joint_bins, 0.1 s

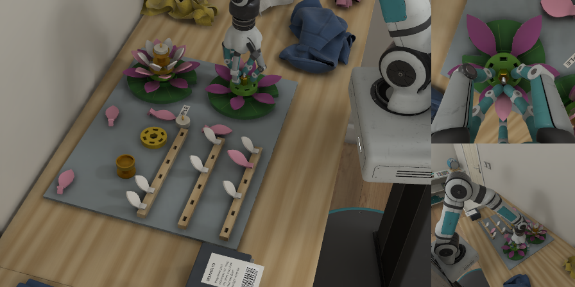R joints 32 22 121 3 41 2, 433 -220 76, -2 6 -100, 81 -59 -5, 70, tips 0 -37 146, 35 -11 146, 5 7 147, -49 68 147, -7 -2 147. Torso joints 622. Base. Camera 488 1230 1246, 0 -71 -71, -100 -3 3

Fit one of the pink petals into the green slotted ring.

128 125 128 128 131 128 113 128 128 128 128 128 128 128 128 128 128 128 128 128 128 128 128 128 128 128
